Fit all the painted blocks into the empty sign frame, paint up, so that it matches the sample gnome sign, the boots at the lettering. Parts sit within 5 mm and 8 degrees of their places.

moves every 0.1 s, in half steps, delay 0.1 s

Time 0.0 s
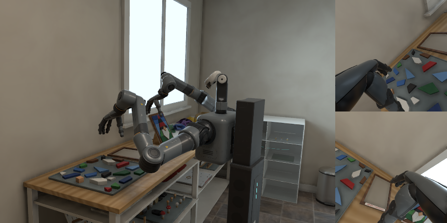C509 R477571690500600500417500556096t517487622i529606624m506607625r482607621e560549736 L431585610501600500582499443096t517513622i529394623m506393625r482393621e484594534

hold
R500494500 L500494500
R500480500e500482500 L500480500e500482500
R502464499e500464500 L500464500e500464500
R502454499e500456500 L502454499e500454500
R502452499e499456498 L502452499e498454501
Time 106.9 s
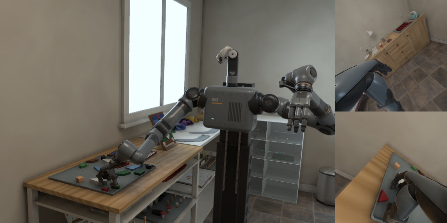C509 R431639576499600500419500559021t517521607i526572609m506544575r487540567e491587644 L622551520500600501547499588096t517513622i529394623m506393625r482393621e692560581

R524494506502502499500
R516498502
hold
hold
hold
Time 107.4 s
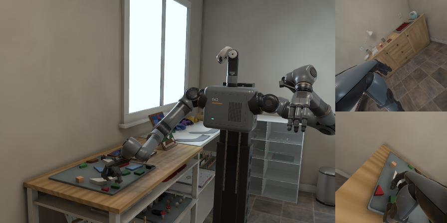C509 R436638577500600500420500560021t517520607i526572609m506544575r487540567e492589645 L622551520500600501547499588096t517513622i529394623m506393625r482393621e692560581

R501500502
hold
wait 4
R499500498
hold
hold
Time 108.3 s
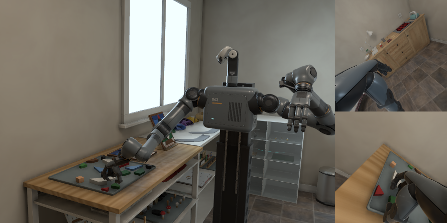C509 R436638577500600500420500560021t517520607i526572609m506544575r487540567e492588645 L622551520500600501547499588096t517513622i529394623m506393625r482393621e692560581

hold
R500496500499496498500
R499492503499488498500
R493488505498478501500
R491486506498470501500
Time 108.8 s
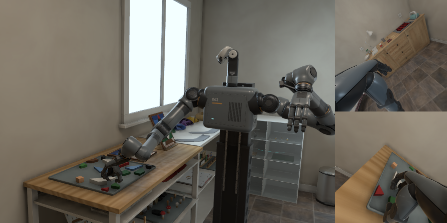C509 R435637577500600500415500552021t517520607i526572609m506544575r487540567e490589649 L622551519500600501547499588096t517513622i529394623m506393625r482393621e692560581

R490492506500462500500
R489498504500456500500
R491506504500460500500
R493512505500470500500e486498536
R495514504500482500500
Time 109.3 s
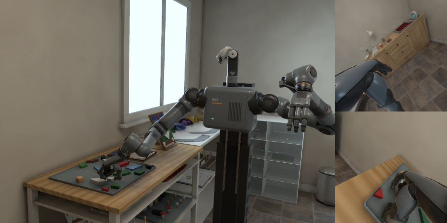C509 R433637579500600500402500520021t517520607i526572609m506544575r487540567e486590660 L622551520500600501547499588096t517513622i529394623m506393625r482393621e692559581

R496512501500492500500
hold
R500502500
hold
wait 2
R497504497500498500500t500501500
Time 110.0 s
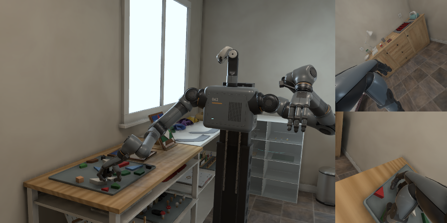C509 R432638579500600500401500517021t517520607i526572609m506544575r487540567e486590661 L622551520500600501547499588096t517513622i529394623m506393625r482393621e692559581

R490508491
R481514484
R474520478
R479526480
R488528487498498501500
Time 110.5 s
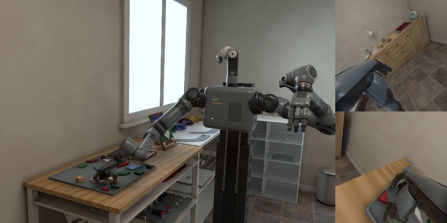C509 R427643575500600500401500516020t517521607i526572609m506544575r487540567e487588655 L622551520500600501547499588096t517513622i529394623m506393625r482393621e692559581

R494520496
R498510501
R500504500500500500500
hold
R502500499
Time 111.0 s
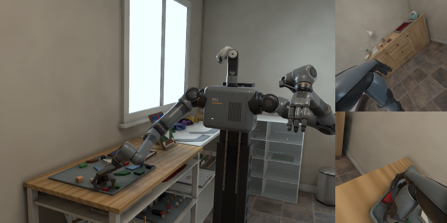C509 R427646574500600500401500515020t517521607i526572609m506544575r487540567e487589654 L622551520500600501547499588096t517513622i529394623m506393625r482393621e692559581

hold
Rt500502500i500497500
Rt500504500i499495500
Rt500504500
Rt500503500i499495500
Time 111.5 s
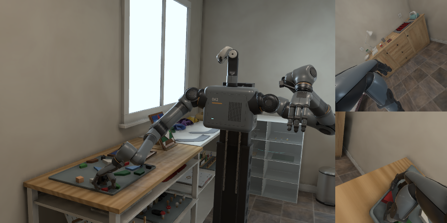C509 R427646574500600500401500515015t517524607i526568609m506544575r487540567e487589654 L622551520500600501547499588096t517513622i529394623m506393625r482393621e692559581

Rt500499500i500499500
Rt501501499i500498499m500500498r500500498
Rt501502499i500497498m500500497r500500497
Rt501504499i500496499
Rm500500497r500500497
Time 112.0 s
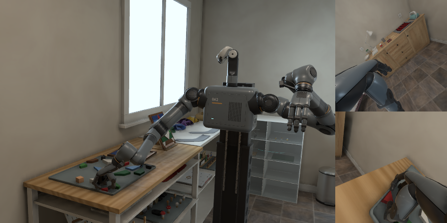C509 R427646574500600500401500515014t517524607i526567608m506544573r487540564e487589654 L622551520500600501547499588096t517513622i529394623m506393625r482393621e692559581

Rm500500497r500500497
Rm500500497
R498500501t500503499m500500497r500500497
R498492501m500500497
R498478501
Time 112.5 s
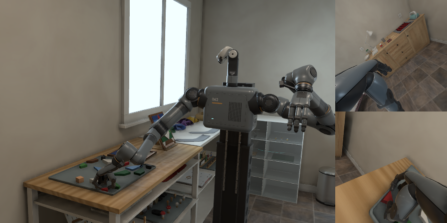C509 R427646574500600500401500515014t517525608i526567609m506544568r487540560e487589654 L622551520500600501547499588096t517513622i529394623m506393625r482393621e692559581

R499460507i500496498m500500497r500501498
R498450522500502500500
R493462559500504500500
R488478593500506500500e479504588
R486488611502506499500
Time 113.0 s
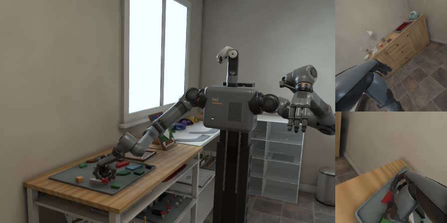C509 R425636586500600499402500518014t517525608i526567609m506544565r487541558e483589667 L622551519500600501547499588096t517513622i529394623m506393625r482393621e692560581

R487490617501506497500
R489490618501508497500
R493488617502508499500
R495488616500508500500
R496490620500508500500e517480601
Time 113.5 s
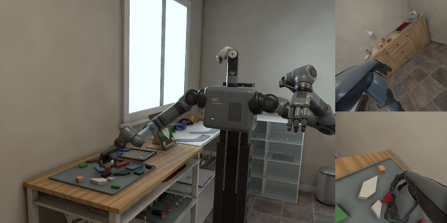C509 R423632618500600499403500524014t517525608i526567609m506544565r487541558e485588696 L622551520500600501547499588096t517513622i529394623m506393625r482393621e692560581

R498494619502508499500e522478597
R499500617502510499500e531480589
R500502618501510497500e539480586
R499500617501510497500e543480580
R499502617502510499500e549480575
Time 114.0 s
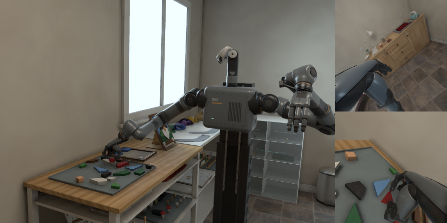C509 R422631651500600499405501533014t517525608i526567609m506544565r487541558e494582721 L622551520500600501547499588096t517513622i529394623m506393625r482393621e692560581

R500502614500510500500e553480567
R499502617500510500500e555480562
R497502617502510499500e555482556
R496502618502512499500e554480549
R495502616500512500500e554480543
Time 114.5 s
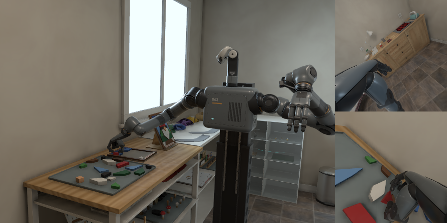C509 R422632680501600500409501541014t517525608i526567609m506544565r487541558e506578735 L622551520500600501547499588096t517513622i529394623m506393625r482393621e692560581

R495508616501510502500e551482536
R495514616503510501500e546484529
R494516614500510500500e542486524
R494516614500510500500e545504514
R494514604500508500500e540518503
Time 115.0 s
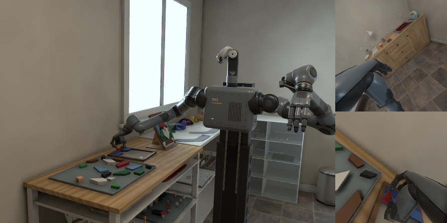C509 R420635716500600499413501550014t517525608i526567609m506544565r487541558e522574745 L622551520500600501547499588096t517513622i529394623m506393625r482393621e692560581

R497514594501508502500e531512503
R497514574e523514497
R498516555502504499500e518524491
R499516530e509522490
R500516511
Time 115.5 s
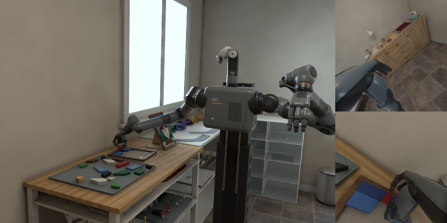C509 R420639734501600500416501554014t517525608i526567609m506544565r487541558e528579743 L622551520500600501547499588096t517513622i529394623m506393625r482393621e692560581

hold
hold
hold
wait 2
R500500500500502500500
R500500500501504502500
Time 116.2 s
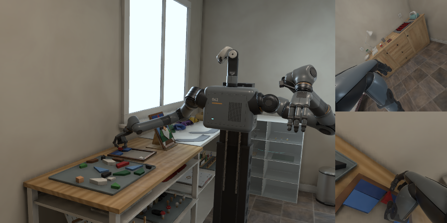C509 R420640734501600500416500555014t517525608i526567609m506544565r487541558e528579743 L622551520500600501547499588096t517513622i529394623m506393625r482393621e692560581

R500500500499506503500
R503500501498508501500
R501502502500506500500
R500504500
R500506500
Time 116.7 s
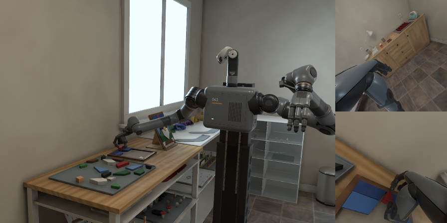C509 R420641734499600500419500559014t517525608i526567609m506544565r487541558e528581742 L622551520500600501547499588096t517513622i529394623m506393625r482393621e692560581

R500508500
R500508500
R500506500
R500506500
R500506500
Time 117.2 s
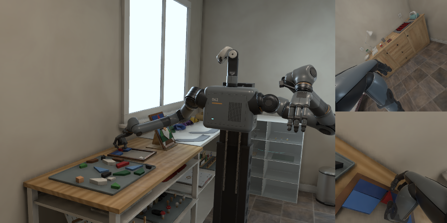C509 R420643734500600500419500559014t517525608i526567609m506544565r487541558e528581742 L622551520500600501547499588096t517513622i529394623m506393625r482393621e692560581

R500506500
R499506498
R497506499
R494502502
R493500503
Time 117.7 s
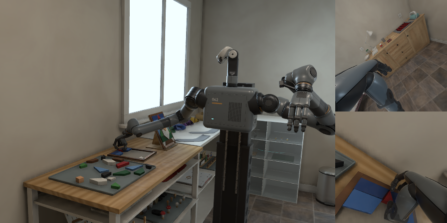C509 R420644734500600500419500559014t517525608i526567609m506544565r487541558e527582741 L622551520500600501547499588096t517513622i529394623m506393625r482393621e692560581

R493500503
R494500502
hold
hold
hold
R498500501
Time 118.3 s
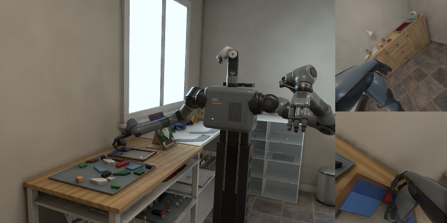C509 R419644735500600500419500559014t517525608i526567609m506544565r487541558e526582741 L622551520500600501547499588096t517513622i529394623m506393625r482393621e692560581

hold
hold
Rt501502499i500498499
Rt500500499i500499500
Rt500499500i500501500
Rt500498500i500502500
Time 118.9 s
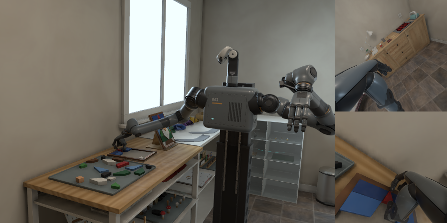C509 R419644735500600500419500558014t516524607i526566609m506544565r487541558e526582741 L622551520500600501547499588096t517513622i529394623m506393625r482393621e692560581

Rt500498500i500503500
Ri500502500
Rm500500502r500499502
Rm500500506r500499505
Rt501500500m500499507r500499506
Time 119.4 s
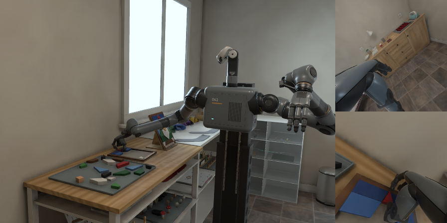C509 R418644735499600500419500559017t516523607i526569609m506544567r487540560e526582741 L622551520500600501547499588096t517513622i529394623m506393625r482393621e692560581

Rm500500506r500500506
Rm500500504
R500494500t500496500i500504500
R499484498m500500502r500500501
R498474484501494497500t500497500i500504500r500500501
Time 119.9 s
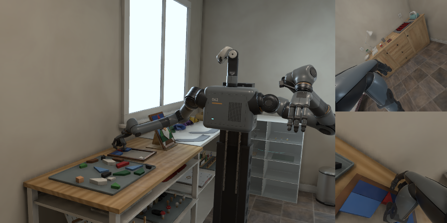C509 R418643735499600500419500559021t517520607i526572609m506543574r487540566e526582741 L622551520500600501547499588096t517513622i529394623m506393625r482393621e692560581

R496472463501484497500
R490472437500472500500e488482507
R485472413500462500500e479480506
R483476399500456500500e471482503
R483482393498452501500e467484498
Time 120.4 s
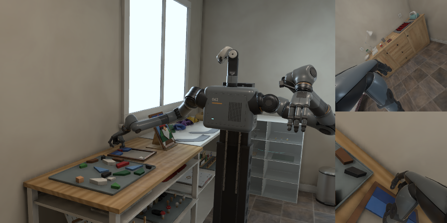C509 R415635716500600501406500533023t517519607i526574609m506543575r487540567e521577742 L622551520500600501547499588096t517513622i529394623m506393625r482393621e692560581

R483488388497450499500
R481492389499448498500
R481496389500448500500
R481498389498450501500
R481500389498450501500e440482474
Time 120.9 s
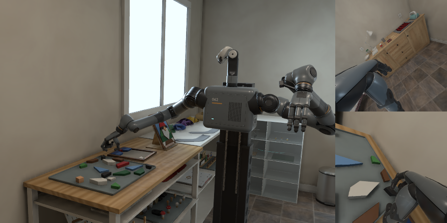C509 R410633685501600501401501485023t517519607i526574609m506543575r487540567e508574738 L622551520500600501547499588096t517513622i529394623m506393625r482393621e692560581

R482506391498450501500
R482512395498452501500
R483516403498458501500
R485516420498466501500
R489516435500472500500
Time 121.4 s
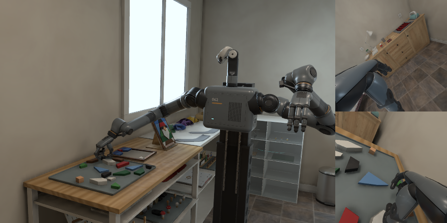C509 R405637657500600500416500446023t517519607i526574609m506543575r487540567e493571728 L622551520500600501547499588096t517513622i529394623m506393625r482393621e692560581

R493514455500482500500
R497510475498490501500
R500508489
hold
hold
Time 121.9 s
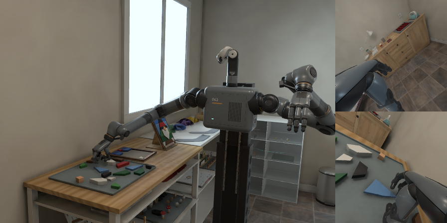C509 R404640651500600500421500438023t517519607i526574609m506543575r487540567e489572723 L622551520500600501547499588096t517513622i529394623m506393625r482393621e692560581

hold
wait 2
R500504494
R499508486
R498514473
R497520467500502500500
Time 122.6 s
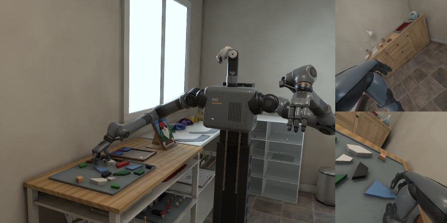C509 R404641648500600500421500438023t517519607i526574609m506543575r487540567e489573722 L622551520500600501547499588096t517513622i529394623m506393625r482393621e692560581

R498526473
R500530483
R500524494
R500514500
R501506502
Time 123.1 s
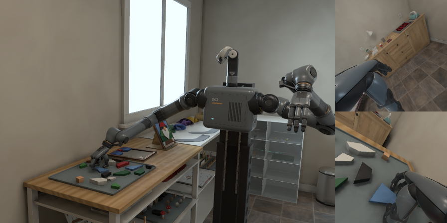C509 R404648643500600500421500439023t517519607i526574609m506543575r487540567e487578716 L622551520500600501547499588096t517513622i529394623m506393625r482393621e692560581

hold
hold
Rt500505500i499495500
hold
Ri499495500
Rt500498500i500499500
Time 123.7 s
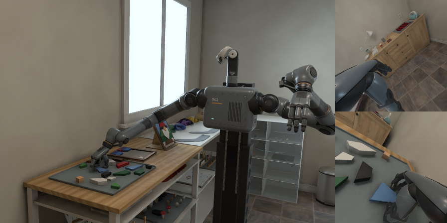C509 R404648643500600500421500439018t517522608i526570609m506543575r487540567e488578716 L622551520500600501547499588096t517513622i529394623m506393625r482393621e692560581

Rt501500500i500498499m500500499r500500499
Rt501502499i500497498m500500497r500500497
Rt501504499i500496498
Rt500504499i500496499m500500497r500500497
Rm500500497r500500497
Rm500500497
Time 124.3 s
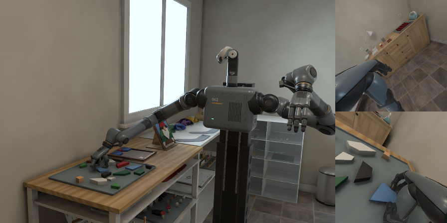C509 R404648643500600500421500439017t517522607i526569609m506544571r487541563e488578716 L622551520500600501547499588096t517513622i529394623m506393625r482393621e692560581

Rm500500497r500500497
R500496500m500500497r500500497
R500486500
R500468500m500500497r500501498
R501450502
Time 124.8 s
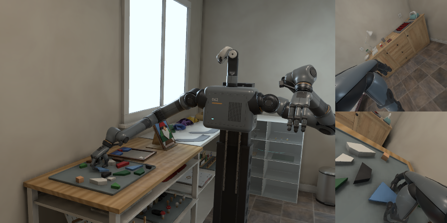C509 R404645643500600500421500439017t517523608i526569609m506544567r487541559e487577717 L622551520500600501547499588096t517513622i529394623m506393625r482393621e692560581

R504446522
R512456558
R519468585
R523476601
R526484604e549462564
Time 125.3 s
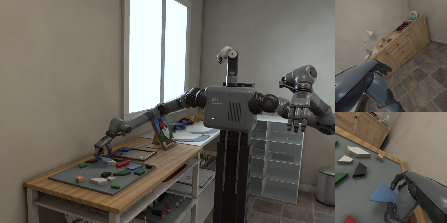C509 R407633660500600500421500439017t517523608i526569609m506544565r487541558e494567731 L622551520500600501547499588096t517513622i529394623m506393625r482393621e692560581

R529486605
R530488598499504498500
R531494589499510498500e564500541
R529500577502518499500e565524528
R521502558502528499500e558536516
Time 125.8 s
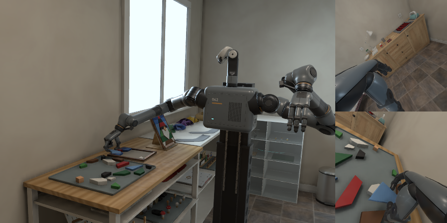C509 R416631686500600500416500445017t517523608i526569609m506544565r487541558e511565744 L622551520500600501547499588096t517513622i529394623m506393625r482393621e692560581

R518502545500536500500e555550502
R517502538499538498500e551550497
R516500535500538500500e539538495
R515500533502538499500e533530496
R514500531502536499500
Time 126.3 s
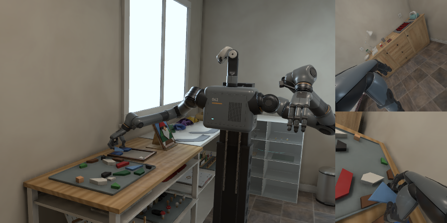C509 R420631696500600500403500475017t517523608i526569609m506544565r487541558e522574744 L622551520500600501547499588096t517513622i529394623m506393625r482393621e692560581

R514502531500536500500
R514500529500538500500
R513500527502538499500
R514500525502536499500
R515500526500538500500
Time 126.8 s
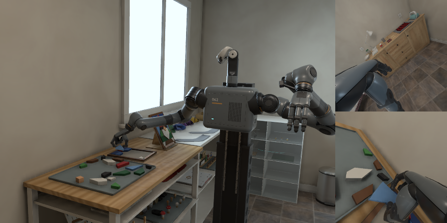C509 R424631705500600500401500514017t517523608i526569609m506544565r487541558e530583741 L622551520500600501547499588096t517513622i529394623m506393625r482393621e692560581

R513500527500538500500
R512500525500536500500
R514500525502536499500e504514490
R514500525502538499500e500512489
R513500523500538500500
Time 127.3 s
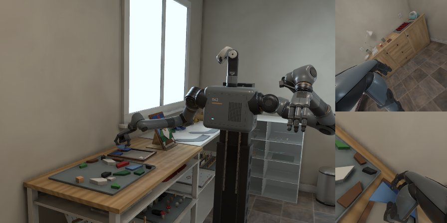C509 R428631712500600500412500548017t517523608i526569609m506544565r487541558e533588738 L622551520500600501547499588096t517513622i529394623m506393625r482393621e692560581

R514500525499538498500
R512500525501538497500
R512500523502536499500
R513502523500536500500
R516504524500538500500
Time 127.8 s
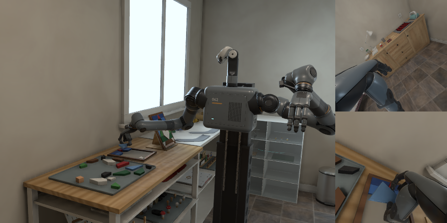C509 R432631719500600499435500576017t517523608i526569609m506544565r487541558e533593733 L622551520500600501547499588096t517513622i529394623m506393625r482393621e692560581

R516504524502538499500e492512486
R514504525502538499500
R514506525500538500500
R516508524500538500500
R516506524502536499500
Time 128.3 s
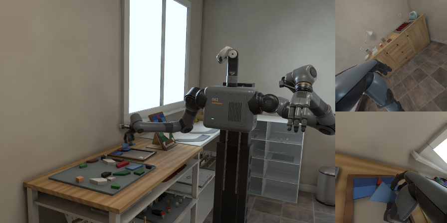C509 R437633726499600500466500594017t517523608i526569609m506544565r487541558e531597728 L622551520500600501547499588096t517513622i529394623m506393625r482393621e692560581

R517506526501536497500
R517506526499538498500e490510485
R517506526500538500500e490508487
R517506527502538499500
R520506529502536499500
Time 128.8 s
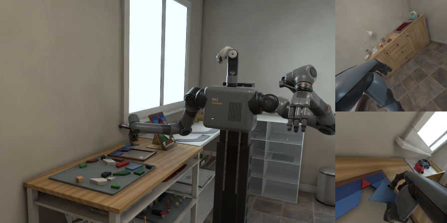C509 R442634733500600500502500600017t517523608i526569609m506544565r487541558e529600724 L622551520500600501547499588096t517513622i529394623m506393625r482393621e692559581

R520508529500534500500
R516504530501532502500e494526457
R517510526500528500500e494538436
R516520517499520498500e497526454
R511522511502512499500
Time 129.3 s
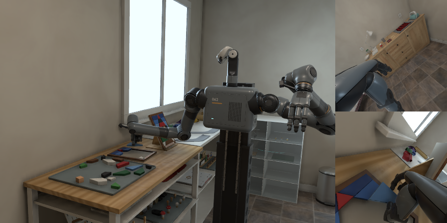C509 R447638740500600499529501596017t517523608i526569609m506544565r487542558e528607713 L622551520500600501547499588096t517513622i529394623m506393625r482393621e692560581

R505518507502506499500
R503512503
hold
hold
hold
